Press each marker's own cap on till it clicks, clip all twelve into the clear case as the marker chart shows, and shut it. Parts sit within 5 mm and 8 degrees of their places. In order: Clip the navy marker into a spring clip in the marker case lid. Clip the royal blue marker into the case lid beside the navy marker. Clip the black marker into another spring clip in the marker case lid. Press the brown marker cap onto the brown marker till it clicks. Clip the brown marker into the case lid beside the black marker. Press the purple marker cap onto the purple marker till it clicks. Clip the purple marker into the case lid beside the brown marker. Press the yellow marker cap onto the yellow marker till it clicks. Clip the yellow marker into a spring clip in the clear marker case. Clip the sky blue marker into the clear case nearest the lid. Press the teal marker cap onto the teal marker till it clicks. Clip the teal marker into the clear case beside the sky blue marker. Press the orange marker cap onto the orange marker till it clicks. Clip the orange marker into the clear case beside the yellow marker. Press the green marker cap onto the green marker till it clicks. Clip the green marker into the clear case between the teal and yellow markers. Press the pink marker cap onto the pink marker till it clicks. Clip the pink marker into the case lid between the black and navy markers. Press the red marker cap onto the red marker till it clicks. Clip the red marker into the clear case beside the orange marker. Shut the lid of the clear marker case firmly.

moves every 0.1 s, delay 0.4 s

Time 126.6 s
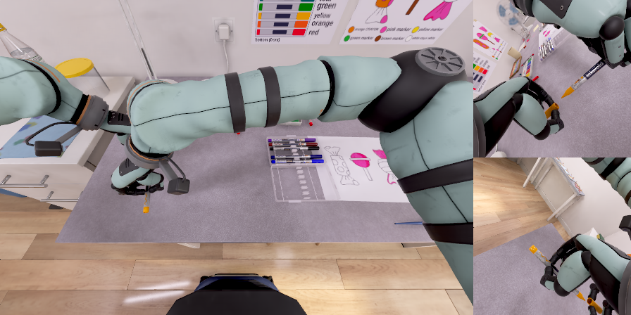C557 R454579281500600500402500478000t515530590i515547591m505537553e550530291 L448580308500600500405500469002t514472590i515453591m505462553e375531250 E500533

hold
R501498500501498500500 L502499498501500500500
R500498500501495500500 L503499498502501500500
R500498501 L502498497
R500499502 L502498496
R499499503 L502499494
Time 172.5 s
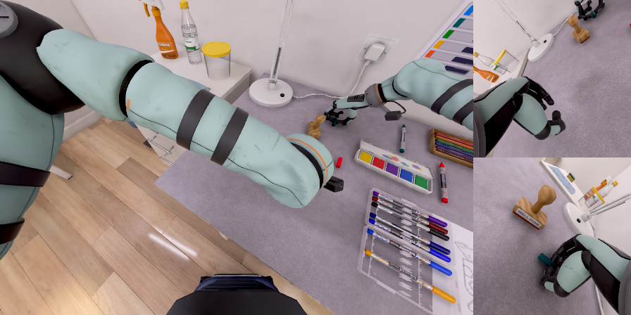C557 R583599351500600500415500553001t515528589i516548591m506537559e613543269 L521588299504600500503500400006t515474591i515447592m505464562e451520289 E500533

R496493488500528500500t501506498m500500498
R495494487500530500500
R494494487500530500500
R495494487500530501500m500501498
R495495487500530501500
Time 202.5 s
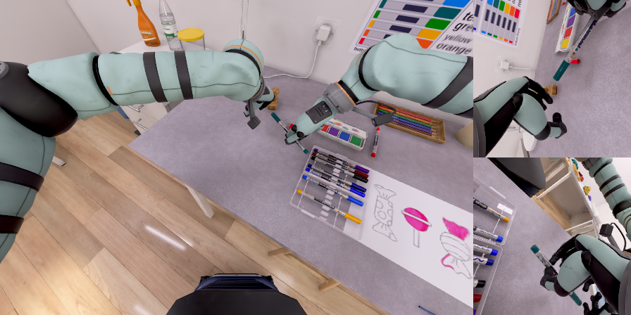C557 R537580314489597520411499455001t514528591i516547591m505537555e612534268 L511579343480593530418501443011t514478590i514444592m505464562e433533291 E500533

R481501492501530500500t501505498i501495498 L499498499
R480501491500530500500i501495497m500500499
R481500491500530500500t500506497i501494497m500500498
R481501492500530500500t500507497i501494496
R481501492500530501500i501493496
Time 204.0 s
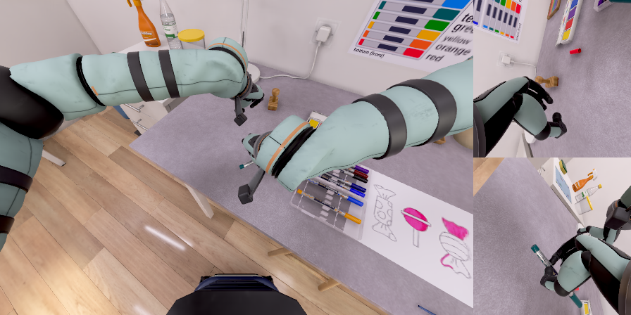C557 R511584302520598509461499592001t515529591i515546592m505538553e585518283 L507579345480593530418501442011t514478590i514444592m505464562e428533291 E500533

R450499497500507501500
R468499498
R490498499
Rt500505498i501494497
R501498499t500503499i501496498
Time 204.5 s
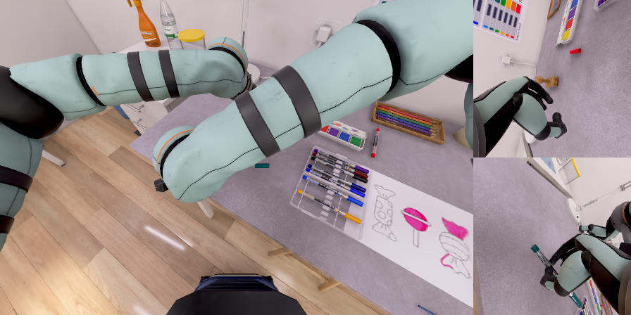C557 R492585299523597499504500600001t515529591i515546592m505538553e551509285 L507579345480593530418501442011t514478590i514444592m505464562e428533291 E500533

Rm500499502
hold
Rm500499503
L501498499
hold
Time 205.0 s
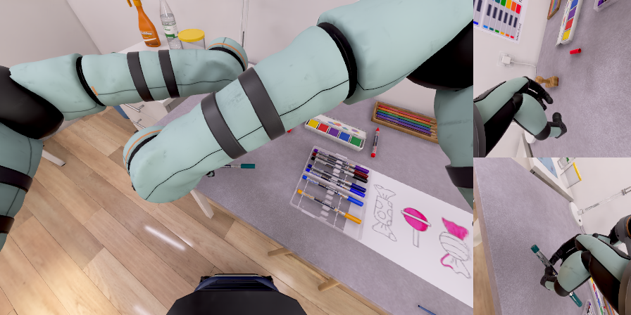C557 R486585299522598499504500600001t514529591i516546592m505538553e543510284 L507579345480593530418501443011t514478590i514444592m505464562e428533291 E500533

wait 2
B500500497
B500500487
B500500474
B500500461
B501500449
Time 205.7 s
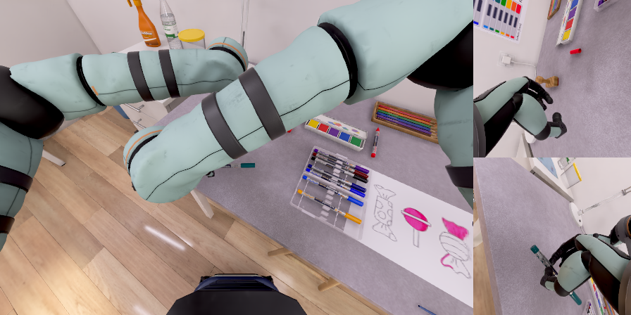C557 R486585299522598499504500600000t514529591i516547592m505537556e543510284 L507579345480593530418501443011t514478590i514444592m505464562e428533291 E500533

B501500439
L501499499 B501500433
B500500429
L501498498 B500500428
B501500430
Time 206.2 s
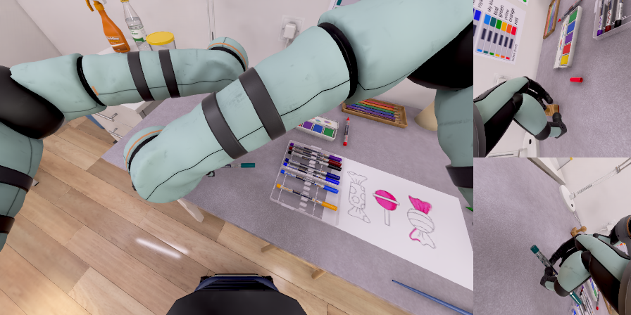C557 R486585299522598499504500600000t514529591i516547592m505537556e541510285 L507579345481593530418501443011t514478590i514444592m505464562e426533289 E500533

B501501434
B500501441
B500500451
B501500463
B501500476
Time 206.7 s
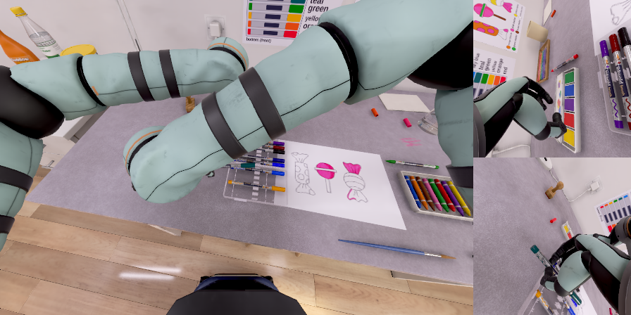C557 R486585299522598499504500600000t514529591i516546592m505537556e540510285 L507579345480593530418501443011t514477590i514444592m505464562e425533289 E500533

hold
hold
hold
hold
hold
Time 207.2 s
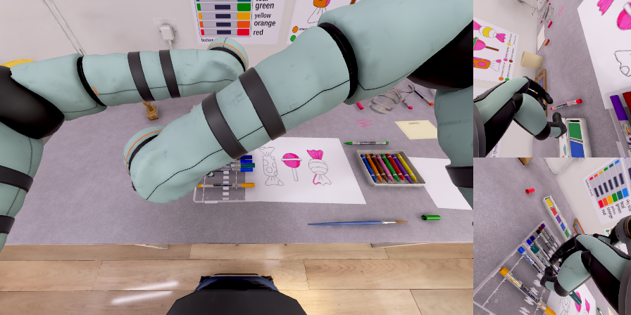C557 R486585299522598499504500600000t514529591i516546592m505537556e543510284 L507579345480593530418501442011t514477590i514444592m505464562e428533291 E500533

R502513499500499502500
R503526499500498504500
R502522499
R501512498
R501504498
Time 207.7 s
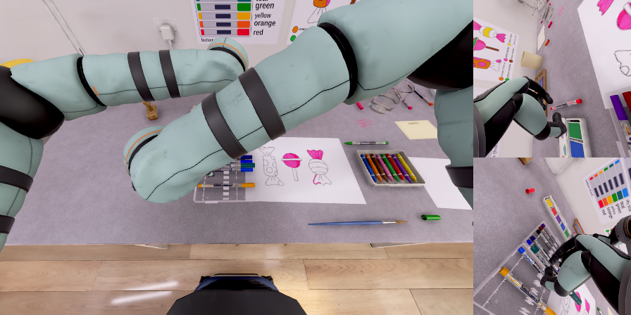C557 R486586299521598500504500600000t514529591i516546592m505537556e543510284 L507579345480593530418501443011t514477590i514444592m505464562e428533291 E500533

hold
hold
hold
hold
hold
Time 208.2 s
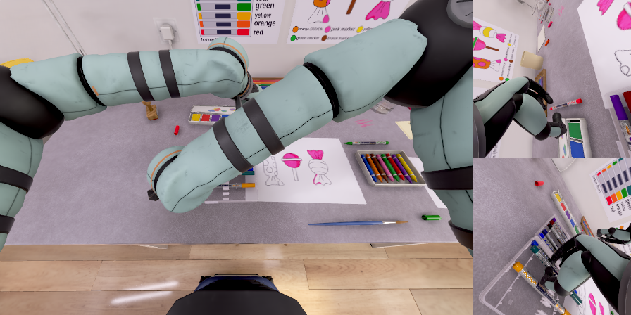C557 R487595299518598500502500600000t514529591i516546592m505537556e543516287 L507579345480593530418501443011t514477590i514444592m505464562e428533291 E500533

R501498499
hold
R501498499
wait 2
Rt501502499i500497498
Rt500501500i500499500
Rt500499500i500501500
Rt500499500
Rt500498500i500502500
Rt500497500i500503500
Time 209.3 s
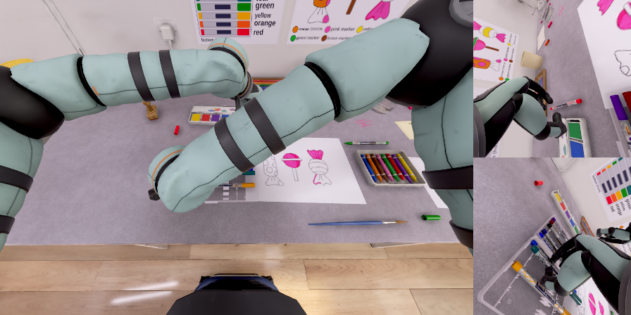C557 R487595299518598500502500600000t514529591i516547592m505537556e544516287 L507579345480593530418501443011t514477590i514444592m505464562e428533291 E500533

Rt500496500i500504500
Rt500498499i499504499m500500502
Rt500500499m500499504
Rm500500505
Rt500501500i500501500m500500504
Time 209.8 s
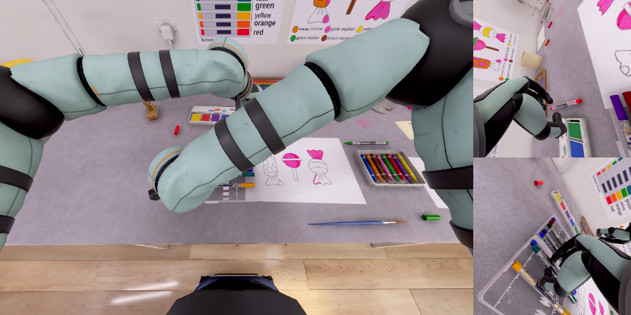C557 R487595299518598500502500600004t515526591i516549592m505537556e544516287 L507579345480593530418501443011t514477590i514444592m505464562e428533291 E500533

R502495498m500500502
R504492497m500500502
R508493494
R512497491
R514498491
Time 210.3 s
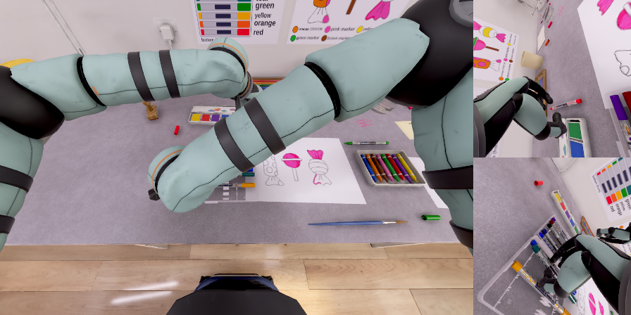C557 R487595299518598500502500600007t514525591i515553591m505537561e544516287 L507579345480593530418501443011t514477590i514444592m505464562e428533291 E500533

R513499492
R508501494
R503503497
R500504499
R500504499
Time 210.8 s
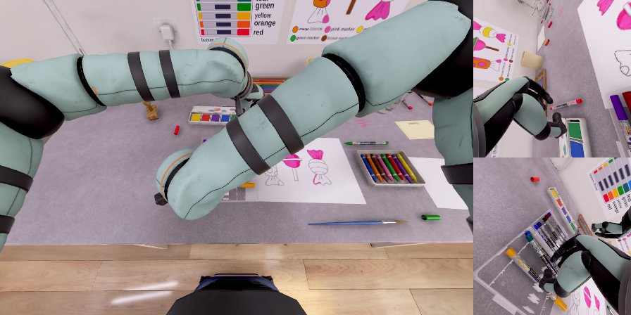C557 R492593296518598500502500600007t514525591i515553591m505537562e547513286 L507579345480593530418501443011t514477590i514444592m505464562e428533291 E500533

hold
R500500499
hold
hold
R500492499 Li500501500
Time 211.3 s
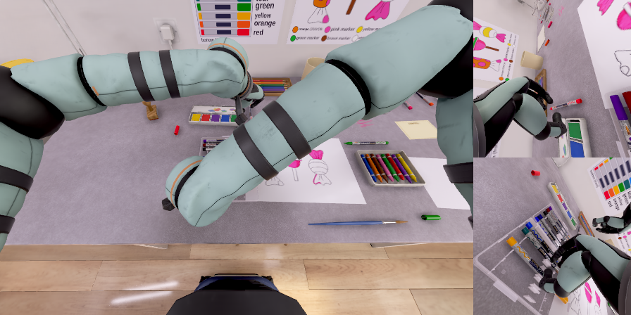C557 R494595295518598500502500600007t514525591i515553591m505537562e548513287 L507579345480593530418501443011t514477590i514444592m505464562e428533291 E500533

R500485499 Lt500497499i501504499m500500499
R500482499 Lt499500500i500501500m500499500
R501482499e508496499 L496498497t500497499i500503499m500500499
R501488499e507500501 L475500493497500498500t500500501i500499501m500500501
Re503503501 L454503488493500496500i500499500
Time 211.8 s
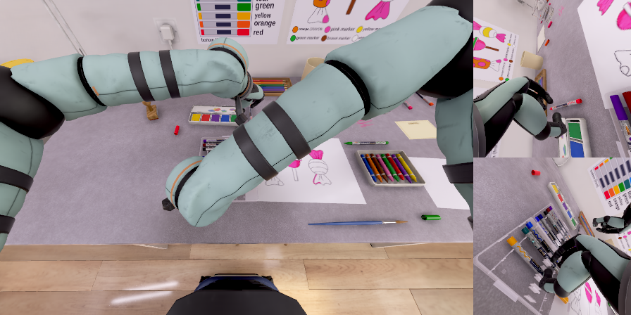C557 R494594295518598500502500600007t514526591i515553591m505537562e548513286 L507580345480593530418501443011t514477590i514444592m505464562e428533291 E500533

L443504485492499494500
R499499499 L441505485492499494500
L442504485491500495500
L443503485491500495500
L442503485491499495500
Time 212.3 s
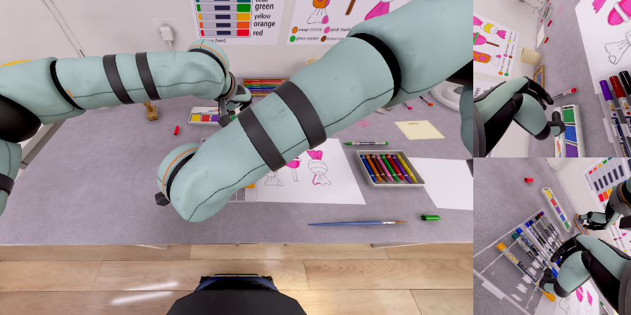C557 R494588295518598500502500600007t514526591i515553591m505537562e550510285 L497581342483595526418501442008t514476590i515446592m505464562e417534288 E500533

L442504485491499495500
L443504485492500495500
L447504486492500495500
L467501492
L489499497
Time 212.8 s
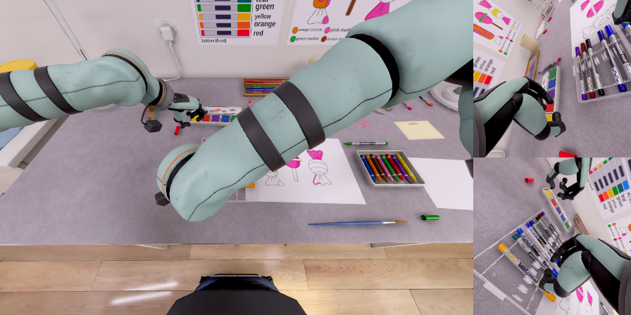C557 R494588295518598500502500600007t514526591i515553591m505537562e550510285 L465584334493599511419501441009t514476591i515445591m505464563e390535272 E500533

hold
hold
hold
hold
L502498499
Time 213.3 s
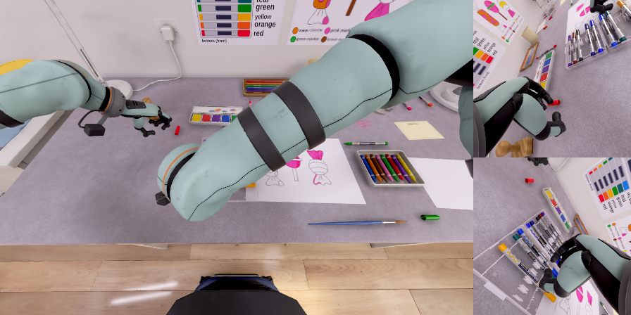C557 R494588295518598500502500600007t514526591i515553591m505537562e551510286 L444586329500600501419501441009t514476591i515445591m505464563e380535259 E500533

hold
hold
hold
B500498499
B501493496
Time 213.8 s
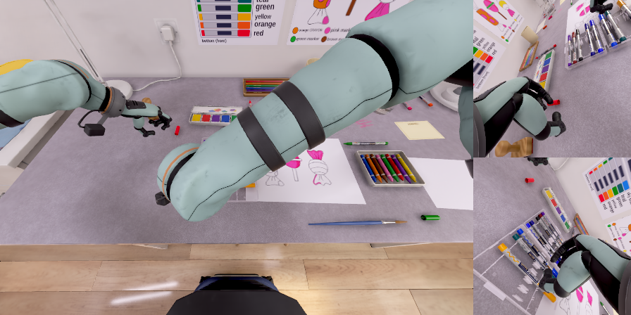C557 R494588295518598500502500600007t514526591i515553591m505537562e550510285 L444586329500600500419500441009t514476591i515445591m505464563e379535259 E500533

B503486492
B504478487
B505471483
B506464479
B508457476
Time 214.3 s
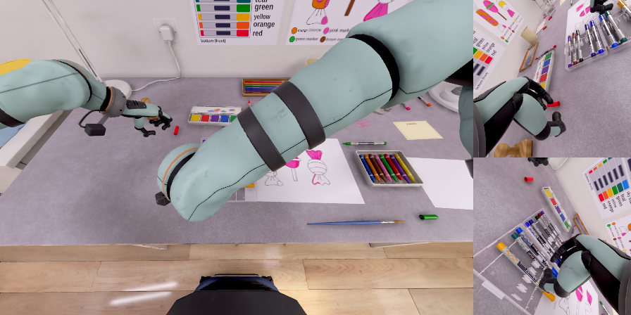C557 R495588295519598500502500600007t514526591i515553591m505537562e552510286 L445586329500600500419501441009t514476591i515445591m505464563e380535259 E500533

B508452472
B509447469
B509442466
B510438465
L502498498 B510435463
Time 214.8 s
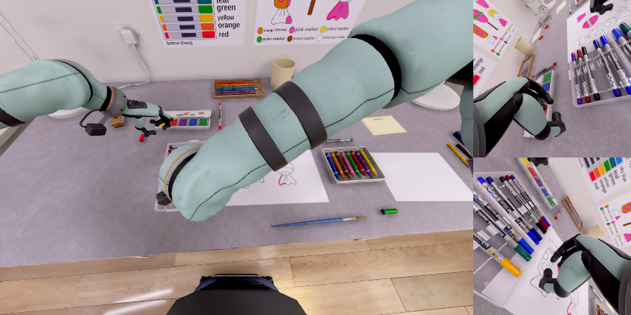C557 R495588295519598500502500600007t514526591i515553591m505537562e552510286 L445586329500600500419500441009t514476591i515445591m505464563e380535259 E500533

B511433461
B511432460
B510431460
B510431460
B511432461
